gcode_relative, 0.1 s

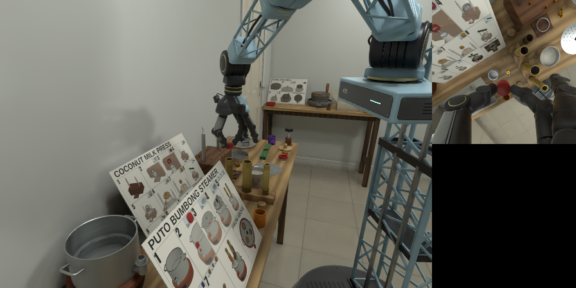R 573 -35 284, 5 -8 -100, -81 -59 0, 25, tips 0 -26 176, 30 100 175, 0 22 178, -30 100 175. Base. Camera 580 897 605, 4 -94 -34, -100 -4 -1

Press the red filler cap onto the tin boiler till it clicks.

G91 G1 X15.1 Y15.2 Z11.0 A0.1 B0.0 C1.1 S9.2
